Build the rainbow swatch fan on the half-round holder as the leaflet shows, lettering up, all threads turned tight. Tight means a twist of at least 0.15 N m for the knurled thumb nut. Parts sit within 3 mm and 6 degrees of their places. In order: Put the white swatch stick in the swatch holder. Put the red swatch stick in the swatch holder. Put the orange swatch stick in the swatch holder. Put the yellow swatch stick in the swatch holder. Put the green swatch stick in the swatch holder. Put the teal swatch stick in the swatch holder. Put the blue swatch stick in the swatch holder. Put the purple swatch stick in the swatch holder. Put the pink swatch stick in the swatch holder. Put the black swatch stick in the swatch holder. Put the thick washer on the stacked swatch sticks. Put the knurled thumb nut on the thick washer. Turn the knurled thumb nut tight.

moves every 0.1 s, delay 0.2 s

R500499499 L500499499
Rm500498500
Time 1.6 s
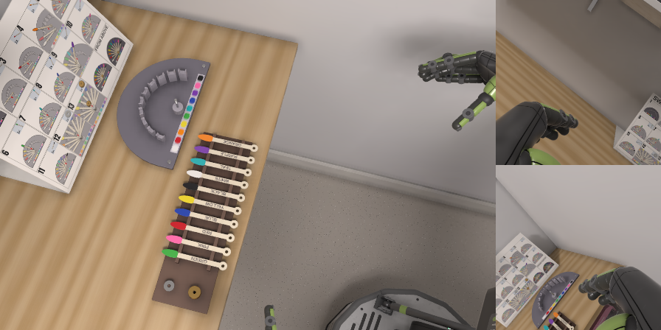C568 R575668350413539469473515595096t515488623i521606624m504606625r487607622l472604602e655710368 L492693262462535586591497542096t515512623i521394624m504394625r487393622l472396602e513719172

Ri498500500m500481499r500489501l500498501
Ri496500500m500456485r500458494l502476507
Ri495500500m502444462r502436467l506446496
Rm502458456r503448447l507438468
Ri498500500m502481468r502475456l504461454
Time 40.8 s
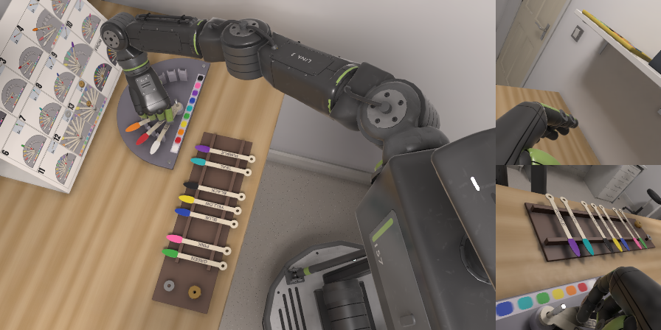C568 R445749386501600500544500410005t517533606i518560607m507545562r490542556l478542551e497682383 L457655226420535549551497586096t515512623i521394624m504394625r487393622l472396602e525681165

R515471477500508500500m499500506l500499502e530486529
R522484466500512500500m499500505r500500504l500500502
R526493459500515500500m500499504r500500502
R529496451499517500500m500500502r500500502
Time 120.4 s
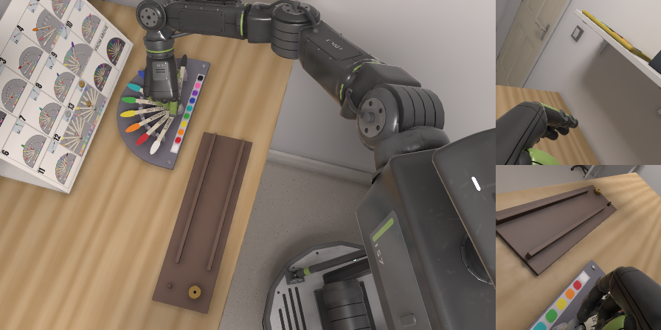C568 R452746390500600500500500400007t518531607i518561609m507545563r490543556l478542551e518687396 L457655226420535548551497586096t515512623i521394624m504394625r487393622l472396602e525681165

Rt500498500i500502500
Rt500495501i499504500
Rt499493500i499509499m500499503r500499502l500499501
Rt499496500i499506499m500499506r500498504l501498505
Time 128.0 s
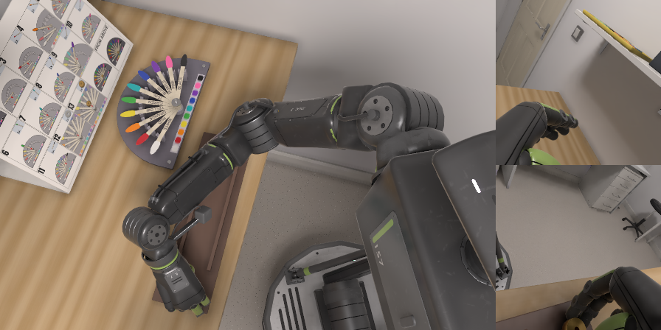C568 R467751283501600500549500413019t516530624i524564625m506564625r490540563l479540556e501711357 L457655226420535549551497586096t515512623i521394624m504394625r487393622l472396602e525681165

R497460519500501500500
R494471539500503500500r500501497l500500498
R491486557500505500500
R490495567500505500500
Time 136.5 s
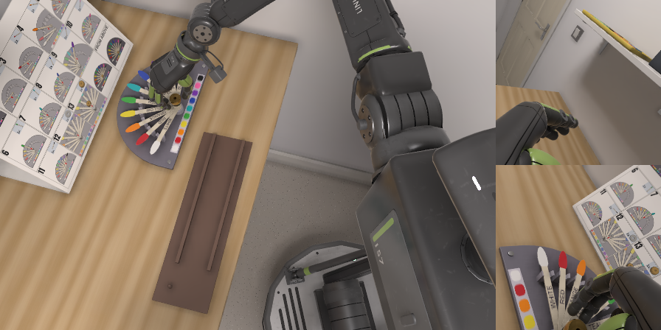C568 R452741390501600500409501459031t515524624i524570625m506570626r490540566l479539559e534649409 L457655226420535549551497586096t515512623i521394624m504394625r487393622l472396602e525681165

R501498500499457501500
R501499500500452500500
R501500501501448500500t500504500i500496500m501494499
R501499501500446500500
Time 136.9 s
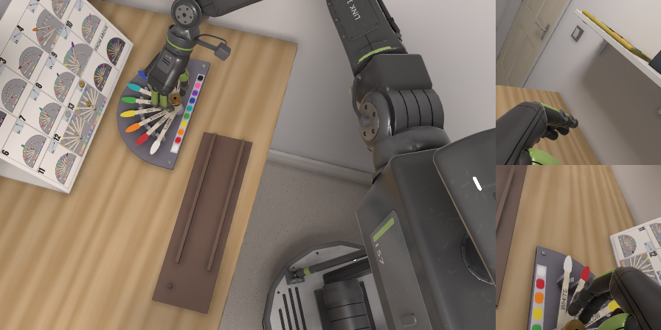C568 R452740390500600500441499419031t515524624i524570625m506570626r490540566l479539559e532661408 L457655226420535548551497586096t515512623i521394624m504394625r487393622l472396602e525681165

R501498499500454499500i500496500
R502498499501470499500t500504500i500496500m499500500
R502498500t501505499i500498499m500498499r500501500
R502499500502503499500t501513497i499495499m500494498r500501498l500500497
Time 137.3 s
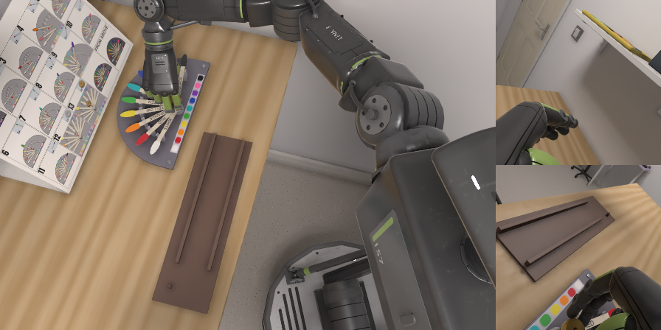C568 R452740390499600498504499400024t515527624i524567625m507565625r490540566l479539559e517679399 L457655226420535548551497586096t515512623i521394624m504394625r487393622l472396602e525681165

R502499500501519499500t502520493i498492497m500490496r500500497l501500497
R502499500501537500500r500500497
R502499499501549501500t502518494i499492498m499491497r500500497l501501498e543468526
R502498499500553501500t503519494i499491498m499490497r500500497l501500498
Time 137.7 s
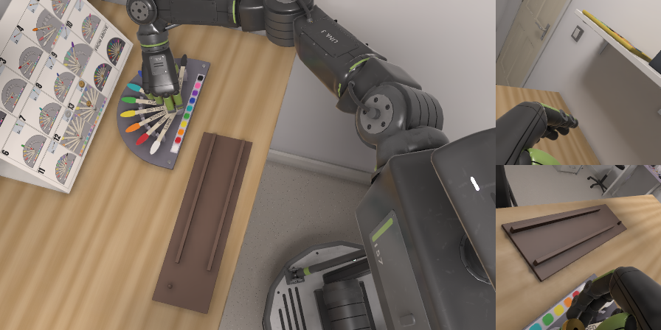C568 R452740390500600500515500401020t515529624i524564625m507564625r490540565l478539558e517679399 L457655226420535548551497586096t515512623i521394624m504394625r487393622l472396602e525681165

R502498498500552500500l500500498
R501498498500546500500r500500497l500500498
R502499499501542500500t503518495i499492498m500491497l500500498
R502499499501534501500t503516495i499494498m500492497r500501497l500501498
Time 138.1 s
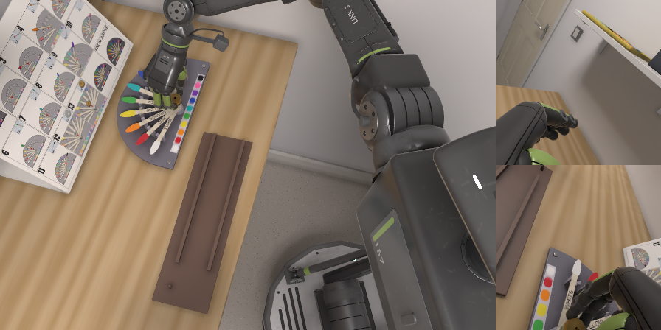C568 R452740391500600500440500420019t514530624i523563625m506563625r491540561l479540555e532661408 L457655226420535549551497586096t515512623i521394624m504394625r487393622l472396602e525681165

R502498498500522501500t502515496m500493497l500501498
R502498499500513500500t502513496i499494498
R501499499500511500500i499495499r499501499l500501499e496492498
R501498499500511500500t502512497m500494498l500501499
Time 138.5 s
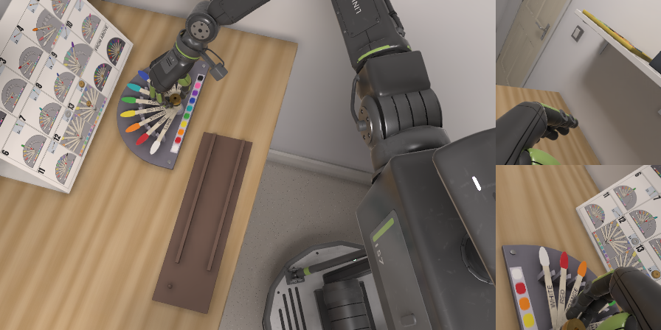C568 R452740390500600500409500458019t514530624i523563625m506563625r491541558l479540552e533647409 L457655226420535548551497586096t515512623i521394624m504394625r487393622l472396602e525681165

R502498501501512501500t502511497i500496499m500495498r499501499
R502498501501511501500t502510498r500501499e479474489
R502497501500511500500t501511497i499494498m500494498
R501498499499510500500t501512497r500501499e446459463
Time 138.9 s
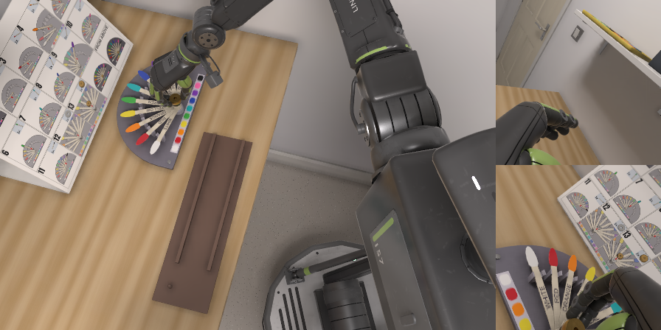C568 R452740391500600500404500472020t515529624i523564625m506563625r490542557l478541551e529641407 L457655226420535548551497586096t515512623i521394624m504394625r487393622l472396602e525681165

R501499496500510499500i498492498m500493498
R501499496500514500500i499493498m500493497
R501499498500522500500
R501499499501528500500i499495498
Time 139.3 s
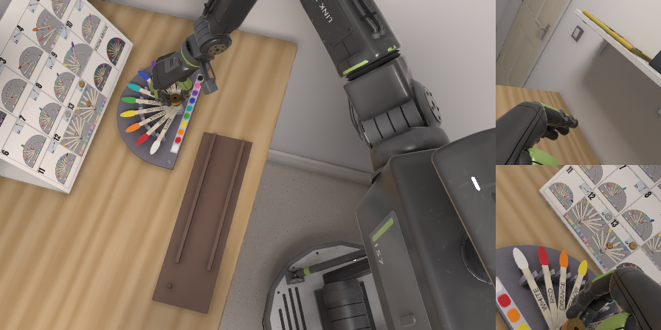C568 R452740391500600500401500487019t515530624i524564625m506564625r490542556l478542551e511626393 L457655226420535548551497586096t515512623i521394624m504394625r487393622l472396602e525681165

R501499499501530500500t503510497i499496499m500494498
R501499499501525500500t501504499i500498500m500498499
R501499499501517500500t500499500i500501500m500501500e486499480
R501499499500504499500t500498500i500503500m500503500
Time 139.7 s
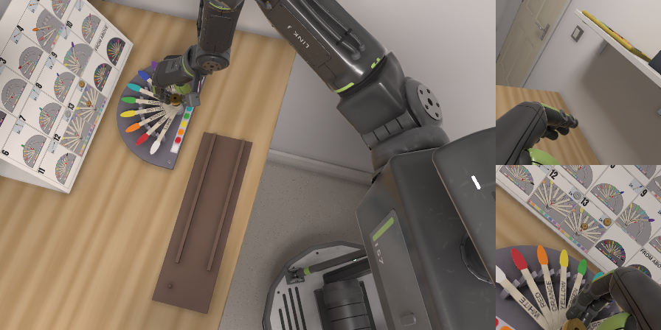C568 R452741390500600499403500526019t513529624i523563625m506564625r490543556l478542551e494621375 L457655226420535548551497586096t515512623i521394624m504394625r487393622l472396602e525681165

R501499500500492499500t501496500i500505500m500504500
R502498500500481500500m500503500
R502498500500473501500t500497500i500502500r500500501
R502498500499469500500t501498500i500501500m500501500r500497503l500499501
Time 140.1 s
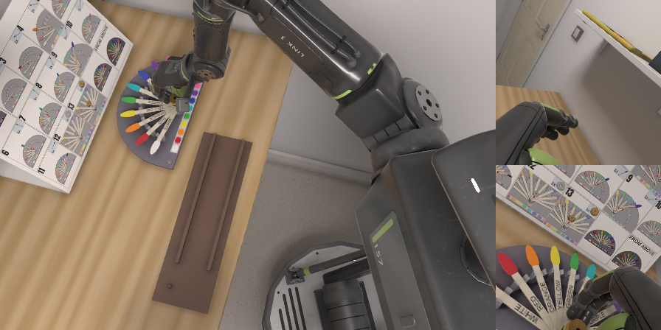C568 R452741390500600500406500534025t513527624i524566625m506567625r490543556l478542551e493621373 L457655226420535549551497586096t515512623i521394624m504394625r487393622l472396602e525681165

R502498500499472500500t501499500m500501500r500498506l501498505
R501498501500480501500i500501500r500499504l500498504
R501497502501486501500t501500500r500500506
R501498502501489500500l501498503e552543534
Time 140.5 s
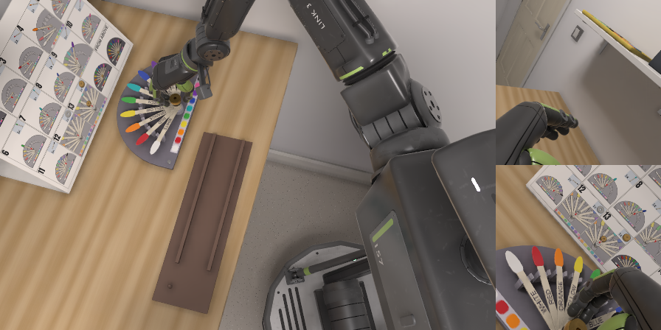C568 R452740390501600499400501493030t514524624i524569625m506569625r490540559l478541552e511626393 L457655226420535549551497586096t515512623i521394624m504394625r487393622l472396602e525681165

R501499499500489500500r500500504
R501500496499487500500r500500502
R500498496500487500500l500500501
R500498497500488500500r500500501
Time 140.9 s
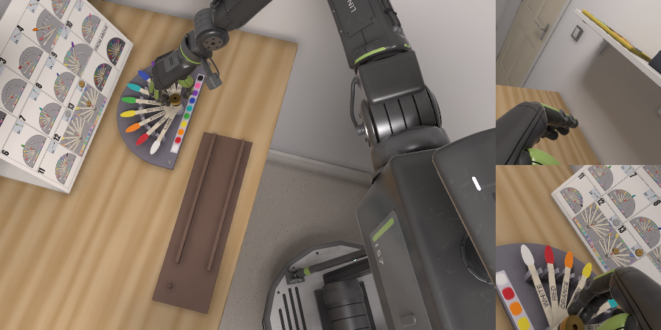C568 R453740391500600500403500475031t515524624i524570625m506570625r490540564l479538557e531642407 L457655226420535549551497586096t515512623i521394624m504394625r487393622l472396602e525681165

R500498499500488500500l500501501
R500499500500485500500
R502499500500475500500l500501501
R502498500500465501500
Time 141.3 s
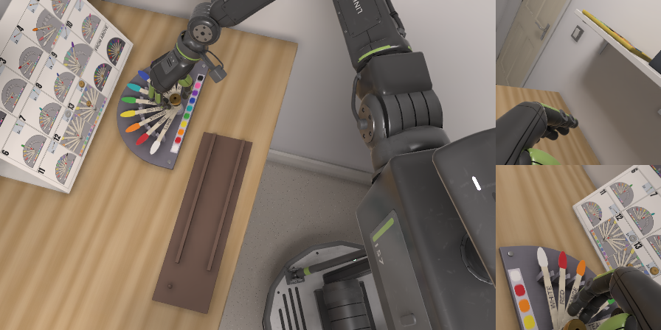C568 R452740390501600500409501459031t515524624i524570625m506570625r490540566l479538558e534649409 L457655226420535549551497586096t515512623i521394624m504394625r487393622l472396602e525681165

R500498500499458501500
R500499500500452500500l500500501
R501499500500447500500t500504500i500496500m500496500
R502499501500445499500
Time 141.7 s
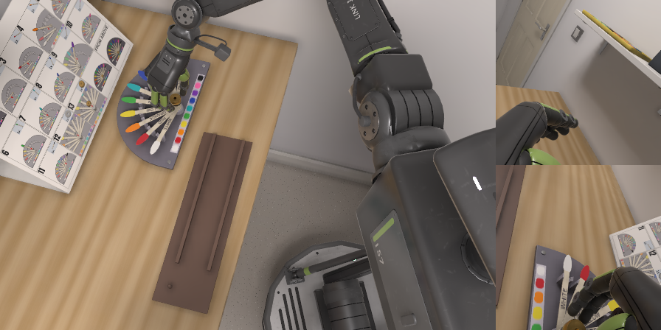C568 R452740390500600500440500420031t515524624i524569625m506570625r490540566l479539559e532661408 L457655226420535548551497586096t515512623i521394624m504394625r487393622l472396602e525681165

R502499500501453499500t500504500i500496500m500496500
R501498499501471499500t500504500i500496500m500496500
R502498500501488499500t500502500i499500500m500499500
R502499500501503500500t501509498i499497499m500497499r500500498l500501498
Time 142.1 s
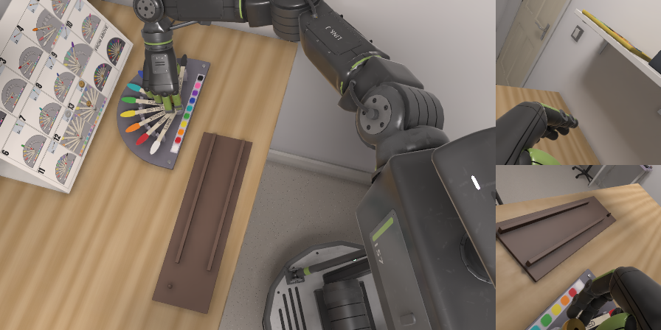C568 R452741390499600499505499400025t515527624i524566625m506566625r490540566l479539560e517679399 L457655226420535548551497586096t515512623i521394624m504394625r487393622l472396602e525681165

R502499500501519500500t501517495i499494498m500494497r500500497l501500497
R502499500501537500500t502520493i499492497m500492496l501500497e532481521
R502499499501549500500t502520493i499490497m500490496r500500497l501501497
R502498498500553500500t503519494r500500497l501500497
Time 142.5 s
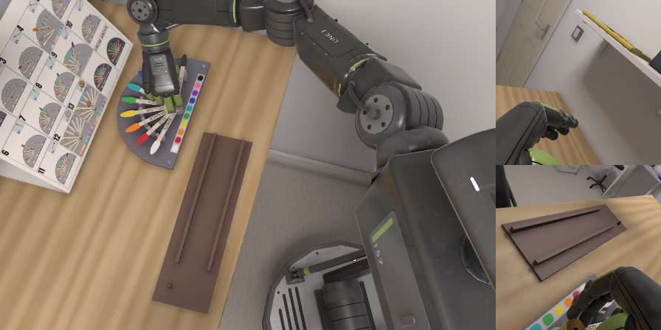C568 R452741391500600500510500400020t515529624i523564625m506564625r490540565l479539558e517679399 L457655226420535548551497586096t515512623i521394624m504394625r487393622l472396602e525681165

R502498498500552501500l500500498
R501498498500547501500r500500497l500500498
R502498499501543500500
R502498499501535500500i499492498m499491497r500501497l500501498
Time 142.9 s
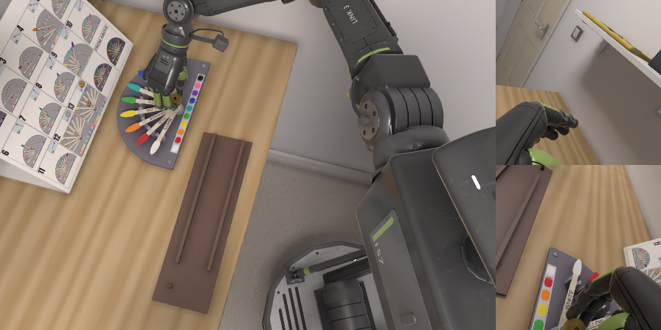C568 R452741391500600500440500420019t514530624i524563624m507564624r490540561l479539555e532661408 L457655226420535549551497586096t515512623i521394624m504394625r487393622l472396602e525681165

R501498499500524501500
R501498499500517501500t503517495r500501498l500501498e492480496
R501498500500516501500
R501498500501515500500t503516495i498492498m500492497r499501499l500501499
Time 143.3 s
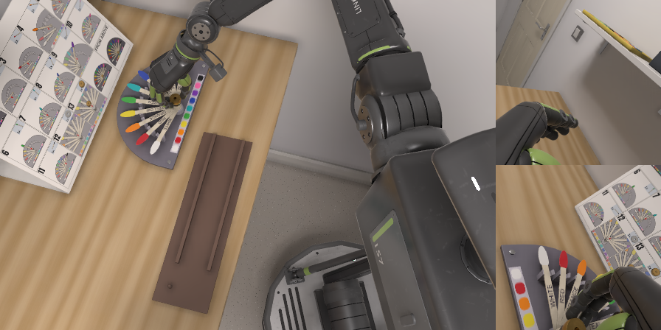C568 R452741391501600500408501460019t514530624i524563625m506564625r490541558l479540553e534648409 L457655226420535548551497586096t515512623i521394624m504394625r487393622l472396602e525681165

R501497499500515500500t502515496r499501499
R501498497500515500500t501514496i498492498m500493497
R501498497500519500500t501513496r500501499e446467458
R501498498500528500500i499494498
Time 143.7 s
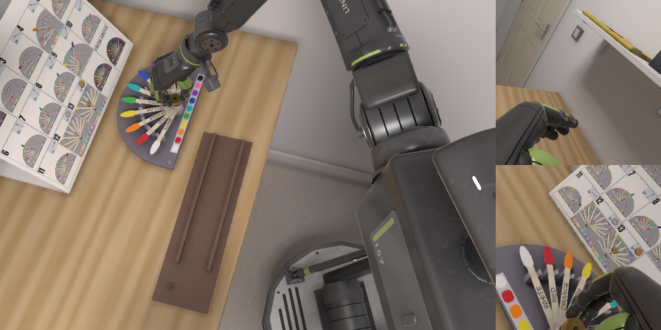C568 R452741391500600500402500482019t516530624i524564625m506564625r490542557l478541551e522633402 L457655226420535548551497586096t515512623i521394624m504394625r487393622l472396602e525681165

R501499499501535500500t503513496r500501499
R501499499501532500500t502507498i500497499m500497499
R501498499501522500500t500501500i500500501m500500501r500499500
Rt500498500i500502500m500502500e488499482
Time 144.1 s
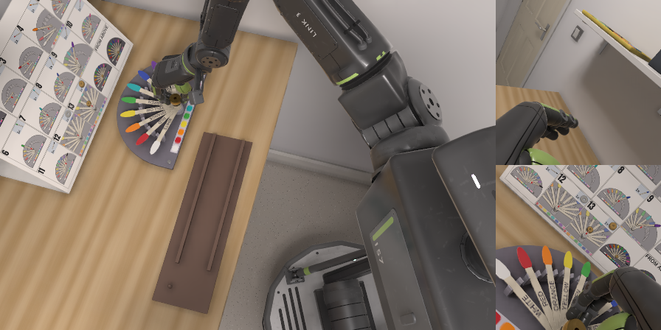C568 R452741390500600499402500521019t514529624i523563625m506564625r490542556l478542551e498622381 L457655226420535548551497586096t515512623i521394624m504394625r487393622l472396602e525681165

R502499500500496500500t501496500i500504500m500504500
R502499500500484499500i500504500
R502498500500475500500m500503500
R501497500499469500500i500502500r500500501l500499501
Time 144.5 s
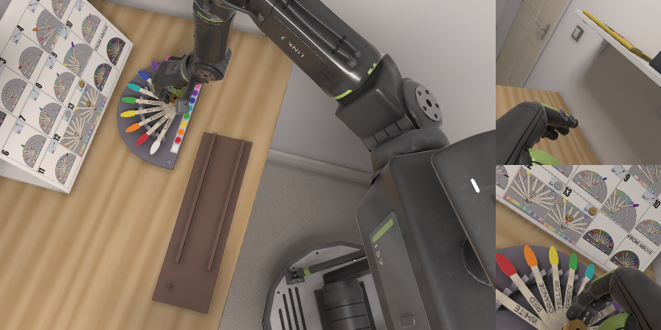C568 R452741390500600500407500536024t513527624i524565625m506566625r490542556l478542551e493621373 L457655226420535548551497586096t515512623i521394624m504394625r487393622l472396602e525681165

R502498500499469500500t500499500r500499504l500500503
R502498501500477500500i500501500l500499503
R502498503500485501500t501499500i500501500r500499507l501499506
R501498502501488501500
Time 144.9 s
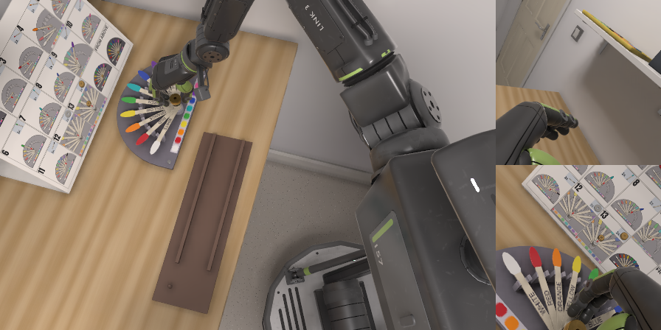C568 R452740390501600500400501495030t514525624i524568625m506569625r490541558l478541552e510625392 L457655226420535549551497586096t515512623i521394624m504394625r487393622l472396602e525681165

R501499499501489500500r500500504l501499504
R500499497500488500500r500500502
R500499497499487500500
R500499497499487500500r500500501l500500501
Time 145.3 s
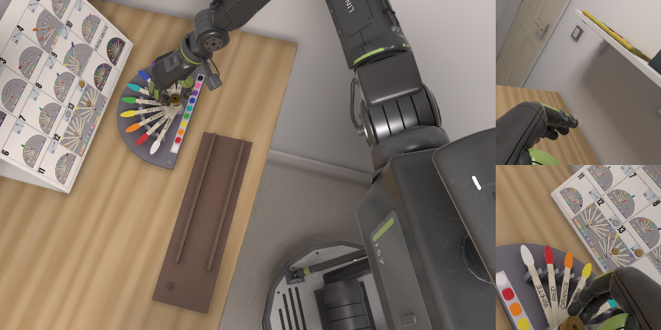C568 R453740391500600501403500475031t515524624i524569625m506569625r490540564l479540558e529640406 L457655226420535549551497586096t515512623i521394624m504394625r487393622l472396602e525681165

R501499499500488500500
R501498500500485500500
R501498500500474500500
R501498500500464500500
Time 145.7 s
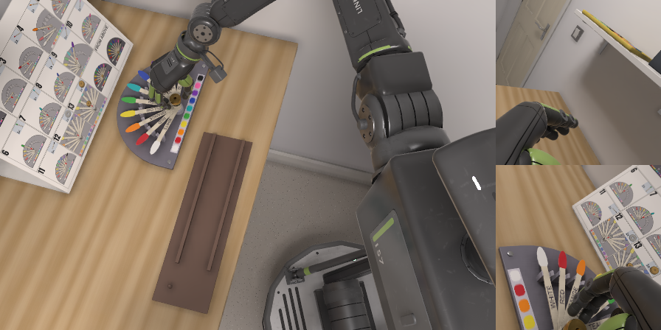C568 R452741390500600500409500459031t515524624i524569625m506569625r490540566l479539559e534649409 L457655226420535549551497586096t515512623i521394624m504394625r487393622l472396602e525681165

R501499500500456501500
R501499500500450500500
R501499500500446500500e465549481
R501499500500445499500
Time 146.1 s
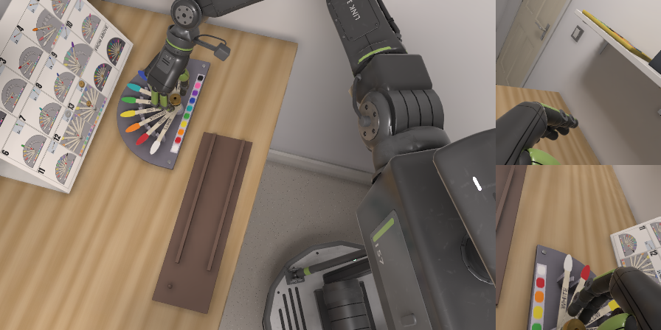C568 R452740390500600500441500419031t515524624i524569625m506569625r490540566l479539559e532661408 L457655226420535548551497586096t515512623i521394624m504394625r487393622l472396602e525681165

R501498499500455499500
R502498499501472499500
R502498501501487499500
R503499501501495499500
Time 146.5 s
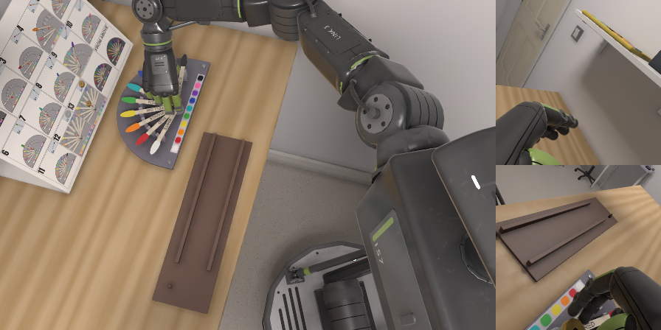C568 R452741390499600499506499400031t515524624i524569625m506569625r490540566l479539559e516678399 L457655226420535548551497586096t515512623i521394624m504394625r487393622l472396602e525681165

R502499500501499500500
hold
hold
Rt500504500i500496500m500495500
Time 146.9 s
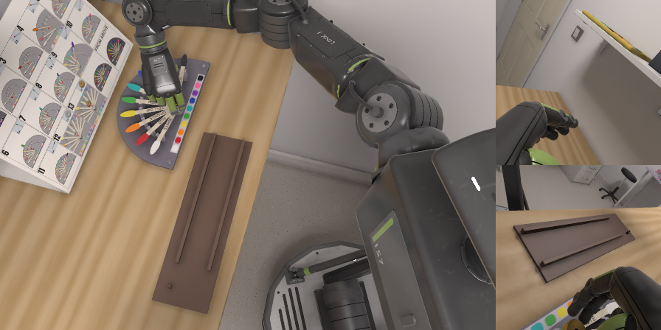C568 R452741390500600500525500403031t515524624i524569625m506569625r490540566l479539559e513679397 L457655226420535548551497586096t515512623i521394624m504394625r487393622l472396602e525681165

R501499499
R501499500i500495500m500495500
Rt500503500i500496500m500497500
Rt500503500m501500500
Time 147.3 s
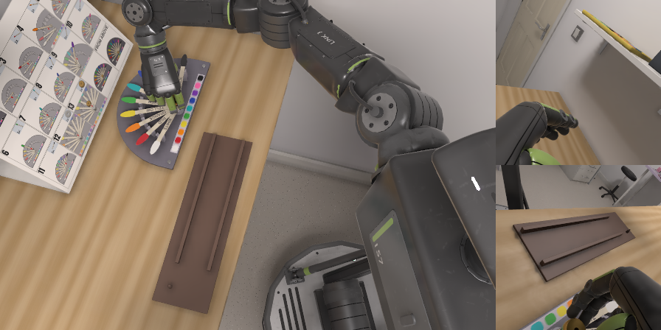C568 R452741391500600500525500403025t515526624i524567625m506566625r490540566l479539559e513679397 L457655226420535549551497586096t515512623i521394624m504394625r487393622l472396602e525681165

Ri500501500
Rt500505499i499496499m500496498l500500499
Rt501513497i499492498m499491497r500500497l500500497
Rt502518494i498488496m499488495
Rm499489496r500500497l501500497
R501498499500503500500t502518494r500500497l501501498
